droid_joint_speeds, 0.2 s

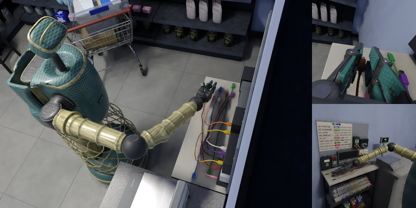R joints 97 10 64 86 23 -5 74, 796 337 66, 19 91 -38, 98 -21 0, 15. Torso joints 654. Base. Camera 1036 -681 1503, -31 46 -83, 92 35 -15

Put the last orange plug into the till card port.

[0.18, 0.18, 0.05, 0.47, 0.19, 0.92, 0.17, 1.00, 0.000, 0.000, 0.000, 0.00]
